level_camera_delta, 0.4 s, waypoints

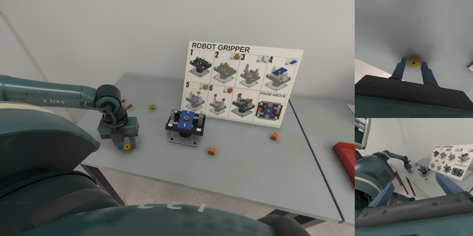R 390 122 -34, -72 19 66, 68 5 73, 110. L -182 460 324, -1 100 0, 99 0 11, 40. Base. Head 33 45. Camera 485, 0 70 71, 100 0 0

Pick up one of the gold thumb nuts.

R500500500 L500508500 B500500500
